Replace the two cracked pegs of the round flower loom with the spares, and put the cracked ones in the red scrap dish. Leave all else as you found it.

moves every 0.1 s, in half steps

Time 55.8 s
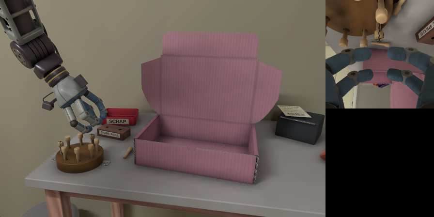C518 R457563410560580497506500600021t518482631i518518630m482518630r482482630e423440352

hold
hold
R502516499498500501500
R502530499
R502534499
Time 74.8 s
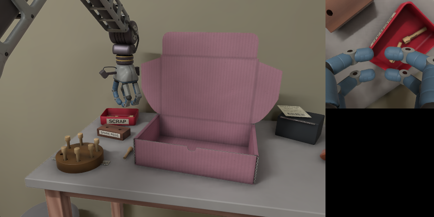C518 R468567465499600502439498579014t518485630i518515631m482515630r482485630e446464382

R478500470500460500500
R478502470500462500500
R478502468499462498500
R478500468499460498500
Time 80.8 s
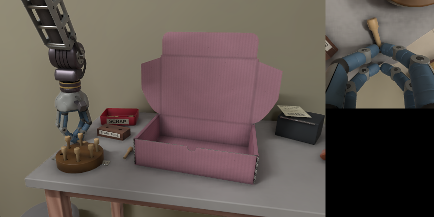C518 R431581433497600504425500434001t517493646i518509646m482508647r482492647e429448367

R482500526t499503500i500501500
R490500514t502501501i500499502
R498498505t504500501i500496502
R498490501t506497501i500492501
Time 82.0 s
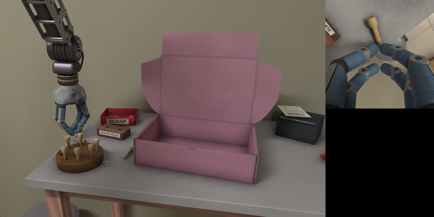C518 R430577436497600504425500434004t518490647i518510646m482510647r482490647e428448366

R503492497517500487500t500472491i500529490m500528490r500472490
R504490494525500482500t500481486i500519486m500519486r500480486
R508492493530500483500t500497486i500503487m500503487r500497487
R508494493531498486500t500505492i500494493m500495493r500505493
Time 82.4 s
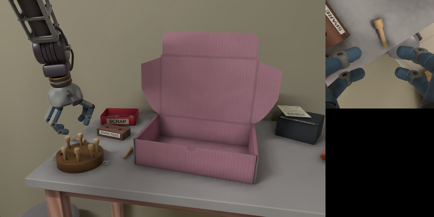C518 R431575435508597522426521436047t519468632i518531632m482531632r482469632e426444360

R510498492530494489500i500491497m500492497r500509497
R508500493528492494500t500503499i500490499m500490499r500510499
R506500493523492498500t500505499i500495499m500494499r500506499
R506500493518490502500t500506500i500495500m500495500r500505500
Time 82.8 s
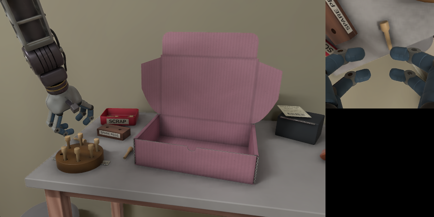C518 R433575434510591540430535437032t519474631i518522630m482522630r482478631e425441355

R506500493513490506500t500507500i500496500m500496500r500504500
R508502493509490507500t500504500
R506502493507490508500t500503500
R507502495506490511500t500503500
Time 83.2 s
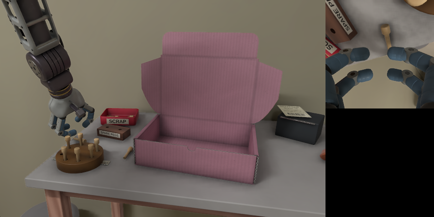C518 R434575433502589546433535435023t519479631i518518630m482519631r482482631e428440353

R507500495503488514500t500501499i500496499m500496499r500504499
R506502493497488514500t500506497i500489495m500489495r500511495
R507504491491488516500t500500499i500499500m500499500r500501500
R508506493487488517500t500501501i500503501m500503501r500497501
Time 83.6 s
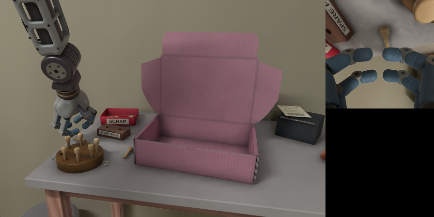C518 R435575432489589544435527429014t519483629i518513628m482513629r482487629e432440353

R508506493485488518500
R507506495482486515500t500500501
R509508495478484515500
R507512495474486511500
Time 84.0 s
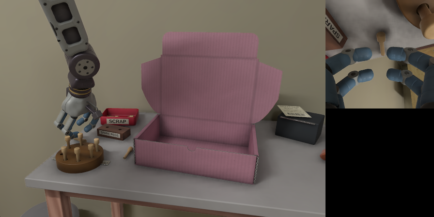C518 R436577430475592530440510420019t519482630i518517630m482518630r482482630e437442356

R505516496475488507500
R501514497482490502500
R502508499
hold
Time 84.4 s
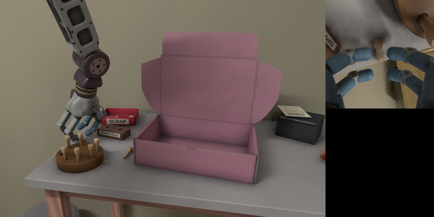C518 R436579430472594519445500417019t519482630i518518630m482518630r482482630e439446361

hold
R500502500
R499510503
R499520503499502503500
R499524503
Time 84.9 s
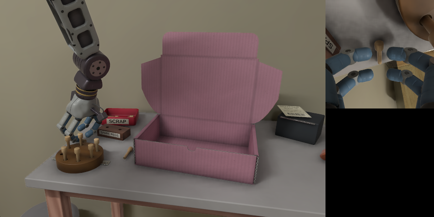C518 R436581430472594519444500417019t519482630i518518630m482518630r482482630e439447363

R501518502
R500512500
R500508500
hold
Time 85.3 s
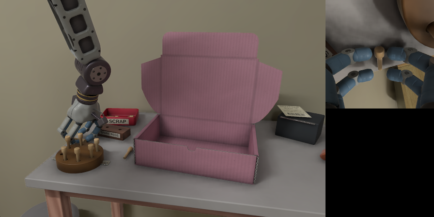C518 R436584430471594519444499417019t519482630i518518630m482518630r482482630e440448365

hold
hold
Rt500504500i500497500m500497500r500503500
R502502499t500506500i500496500m500495500r500505500
Ri500496500
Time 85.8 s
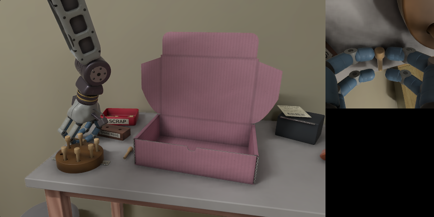C518 R436584430471594519444499417012t519487630i518515630m482515630r482485630e440448365

Ri500496500m500495500r500505500
Rt500497501i500501501m500495500r500505500
Rm500495500r500505500
Rm500495500r500505500
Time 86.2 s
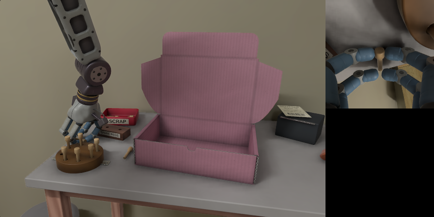C518 R436584430471594519444499417013t519486630i518514630m482509630r482491630e440448365

Rm500495500r500505500
Rm500495500r500505500
Rt500506498i500492497m500493496r500507496
Rt500511494i500483491m500485489r500515489
Rt500516491i500478486m500480483r500520483
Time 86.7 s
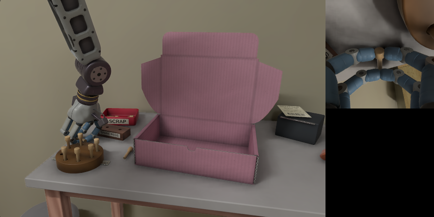C518 R436584430471594519444499417008t519488629i518512630m482506630r482494630e440448365

R500496500t500510495i500484491m500485490r500515490
R500490500t500506497i500491495m500491494r500509494
R500484500t500505498i500491496m500491495r500509495
R500478500
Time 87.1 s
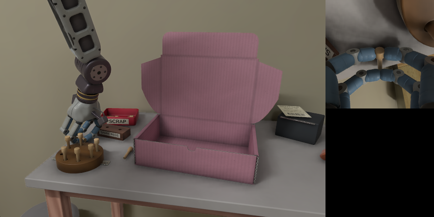C518 R436583430471594519444499417008t519488630i518512630m482506630r482494630e440447364

R500468500
R500464500
R500474500
hold
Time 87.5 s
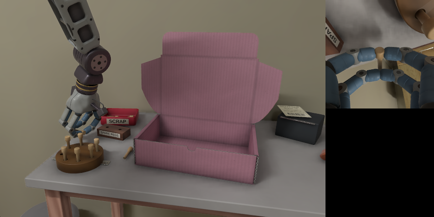C518 R436577430471594519444500417008t519488630i518512630m482506630r482494630e439445360

hold
hold
R495488498511498494500
R488476496522496490500
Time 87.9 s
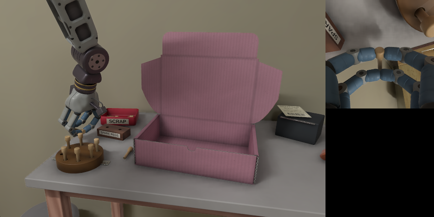C518 R436575430473594523445505417008t519488630i518512630m482506630r482494630e438444359

R483470494528494483500
R484478491529492479500
R483478487528492473500
R484480485526492471500
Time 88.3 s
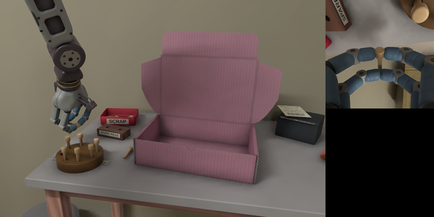C518 R432570429487591540452530417008t519488630i518512630m482506630r482494630e432438348

R482480481521492469500
R484484480517494466500
R484486480514494463500
R488488479510494462500
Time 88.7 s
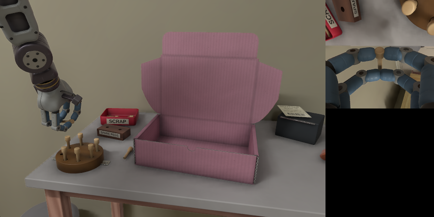C518 R430566425506586551466549420008t519488630i518512630m482506630r482494630e426435340

R491488476503494461500
R492492473498496460500
R492494473494496462500
R492494473491498463500
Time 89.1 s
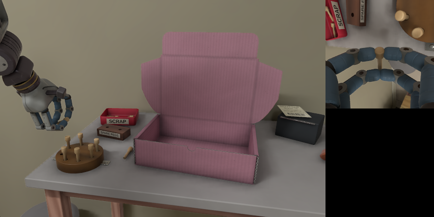C518 R429564419528582549483555418008t519488630i518512630m482506630r482494630e421434337

R494494472487500464500
R496496472484502463500
R498496471483502464500
R498498471479502465500t500506496i500489494m500490494r500510494
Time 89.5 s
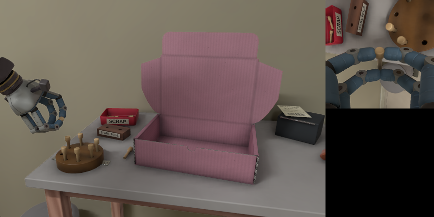C518 R429563413549578539496547412008t519488630i518512630m482506630r482494630e415435339

R500498472478504468500t500506497i500490495m500491495r500509495
R500500472478504468500
R504500471478504468500
R506502470476504468500
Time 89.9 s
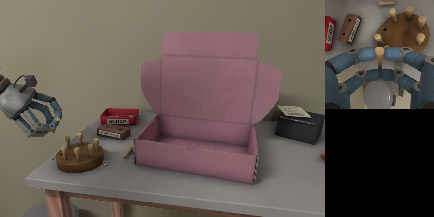C518 R429563406567570525502532405008t519488630i518512630m482506630r482494630e409438344

R509506471474504469500
R512508474476502470500
R514512476476502470500
R518514479476502468500
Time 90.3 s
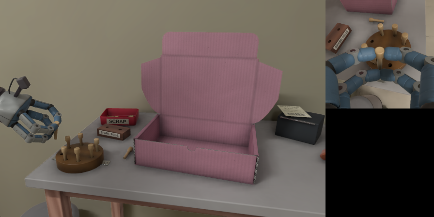C518 R432564401581558512505514401008t519488630i518512630m482506630r482494630e402443353

R517518483476504468500
R517520487477504472500
R512524491485502482500
R505524496
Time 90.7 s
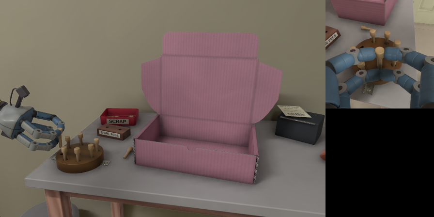C518 R435568398589545504505499400008t519488630i518512630m482506630r482494630e396451364

R500516500
hold
hold
hold
R500506500499500498500
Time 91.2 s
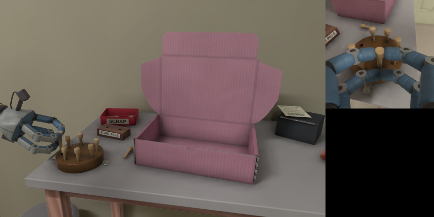C518 R435570398589545504505500400008t519488630i518512630m482506630r482494630e395453366

R498512501
R499514503499500498500
R498510501
R500510500
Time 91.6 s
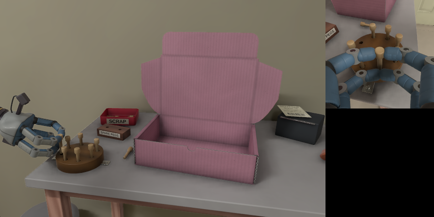C518 R435572398590544504505499400008t519488630i518512630m482506630r482494630e393455368

R500508500
R502508499
R500506500
R500506500
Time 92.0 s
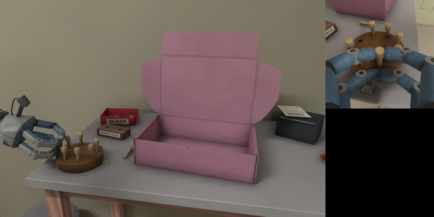C518 R435573398590544504505499400008t519488630i518512630m482506630r482494630e392456369

hold
Rt500507496i500488493m500489493r500511493
R500502500t500508495i500486492m500487491r500513491
Rt500510493i500484490m500485489r500515489
Rt500511493i500482489m500483488r500517488
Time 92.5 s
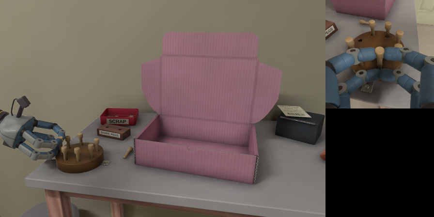C518 R435574398590544504505499400007t519489629i518512630m482506630r482494630e392456369

Rt500509495i500486492m500486491r500514491
R500500500t500503498i500495497m500495497r500505497
Rt500499500i500500501m500500501r500500501
Ri500501500m500501500r500499500
Rt500499500m500501500r500499500
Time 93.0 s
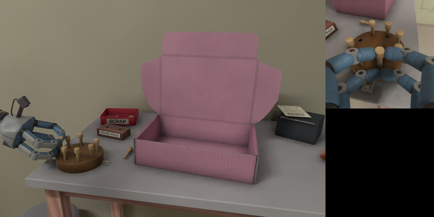C518 R435574398590544504505499400010t519487630i518513631m482507631r482493631e392456369

Rt500499500i500501499m500501499r500499499
R500498500t500497500i500503500m500503500r500497500
R498488501500500511500t500495500i500504500m500504500r500496500
R498480501500500523500
R497474499500500530500t500499500i500501500m500506500r500494500
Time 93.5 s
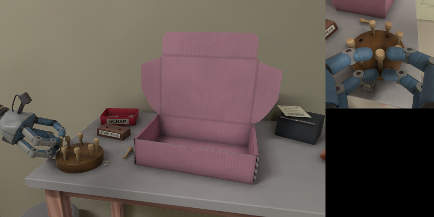C518 R435572398586551504505499400019t519483630i518517630m482510630r482490630e396452365

R498476501500500528500t500502500i500499500m500505500r500495500
R498484501500500517500
Rt499501501
Rm500501500r500499500
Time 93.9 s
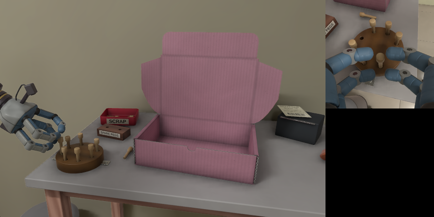C518 R434569398579561504505500400016t519484630i518516630m482515630r482485631e402446358

hold
Rt500502500i500499500m500498500r500502500
R502500499t500505500i500496500m500495500r500505500
R503502497t500505500
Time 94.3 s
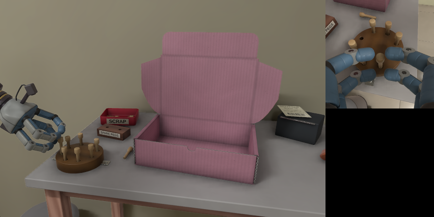C518 R434569398579561504505500400012t518487631i518514630m482513631r482487631e402446358

Rt500504500i500496500m500495500r500505500
Rt500504500i500495500m500495500r500505500
Rm500495500r500505500
Rt500504500i500495500m500495500r500505500
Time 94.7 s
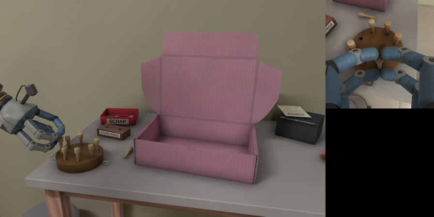C518 R435569398579561504505500400002t518491631i518509630m482507631r482493631e402446358

R500504500t500504500i500495500m500496500r500504500
R501508502t500504500
R501512502t500501498i500497498m500496497r500505497
R500512500t500506496i500490494m500488493r500512493
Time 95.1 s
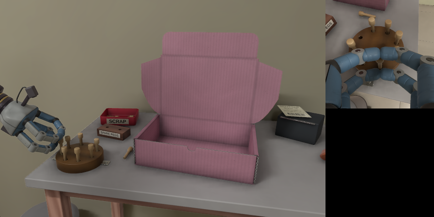C518 R435571398579561504505500400000t518494630i518507630m482506631r482494631e401446359

R500514500t500510492i500483488m500481487r500519487
R500514500t500513491i500479485m500477483r500522483
R501516502
R500516500
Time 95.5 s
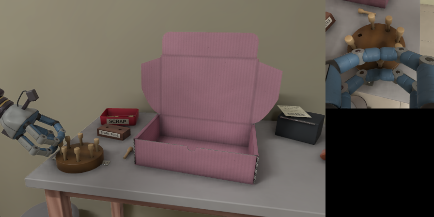C518 R435573398579561504505500400000t518495629i518506630m482505630r482495631e401448361

R500516500m500479484
R500516500
R500520500
R500524500499500503500i500480486
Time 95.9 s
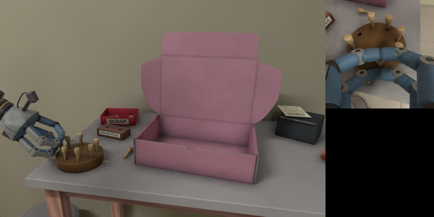C518 R435573398580560504505500400000t518495629i518506629m482505630r482495631e400449362

R500530500
R500500500500500500500
R500500500501500502500
R504500499500500500500
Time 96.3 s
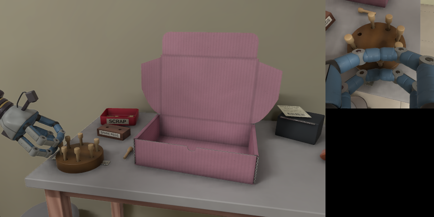C518 R435573398579561504505500400000t518496628i518506629m482505630r482495631e400448362

hold
hold
hold
R495482504501502502500t500511493i500481487m500480485r500521484
R491462510500506500500t500505497i500489493m500488491r500512491
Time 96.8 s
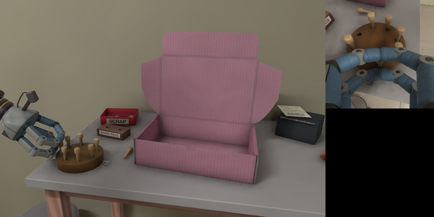C518 R434573398579561504505500400000t518496628i518506629m482505630r482495631e400448361

R482444526502516499500t500495500i500502499m500502497r500498497
R476440541503526497500t500489502i500509501m500510500r500490500
R489444546504534499500i500509501m500510501
R515458546502538499500i500508502
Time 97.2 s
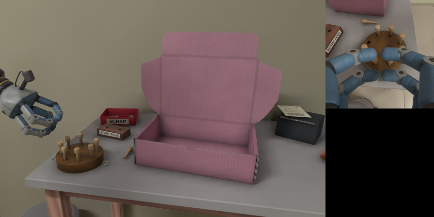C518 R431561405579560492488502401009t518487630i518511629m482511630r482488630e403446359

R540474539499538498500
R554488531497536497500
R565496527495536498500
R574500526495536498500
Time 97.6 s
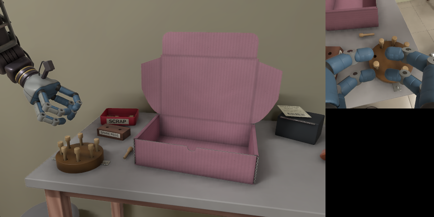C518 R441557411575559470462501407015t518485630i518515630m482515630r482485631e410450368

R578506522497536497500
R582510519498536494500
R583516512498536494500
R580524505498536494500
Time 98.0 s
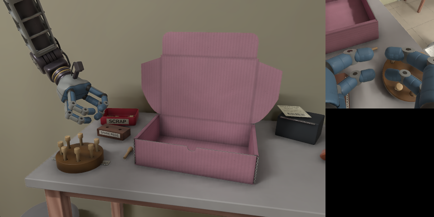C518 R458559414565557450439500421015t518485630i518515630m482515630r482485631e421457378

R575530496497536497500
R569534492497536497500
R565534485497536499500
R556538484497534499500
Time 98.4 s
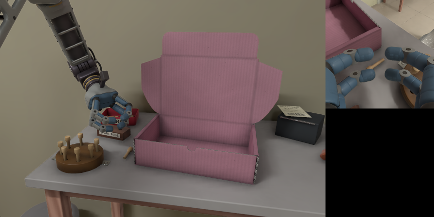C518 R472565412551554433421499439015t518485630i518515630m482515630r482485631e433465386

R536538489497522499500
R518536496497510499500
R504522499
hold
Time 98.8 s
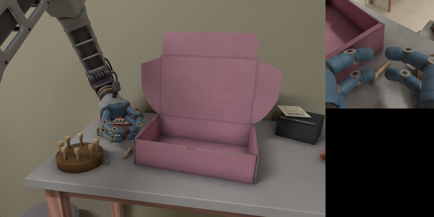C518 R477572410544553427415499448015t518485630i518515630m482515630r482485631e438471391

hold
hold
Rt500511506i500492502m500492502r500508502
Rt500511508
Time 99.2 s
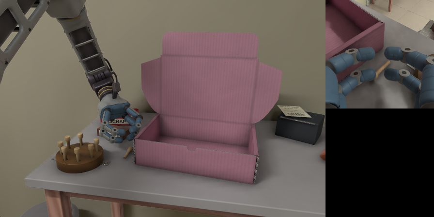C518 R477572410544553427415499448007t518489634i518512632m482512632r482488632e438471391

Rt500512506i500492502m500492502r500508502
Rt500508503i500492502m500492502r500508502
Rt500505502i500492502m500492502r500508502
Rt500503501i500492501m500492501r500508501
